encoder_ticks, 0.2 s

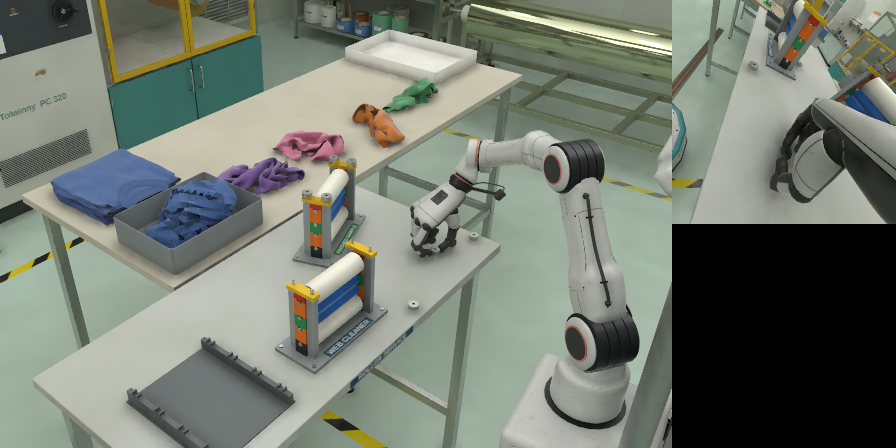R joints 41 27 92 14 87 -141, 545 -253 -1, 1 1 -100, 52 86 1, 9, tips 24 43 154, 25 85 156, 9 61 104, -14 57 92, -30 56 83. Torso joints 387. Base. Camera -46 1205 1103, 44 -71 -54, -85 -53 0
2519,2358,3092,2203,3036,439,9,24,43,154,25,85,156,9,61,104,-14,57,92,-30,56,83,387,0,0,2048

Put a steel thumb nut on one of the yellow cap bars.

2518,2357,3091,2203,3037,440,0,25,48,153,26,80,155,9,61,99,-14,57,88,-29,57,79,388,0,0,2048
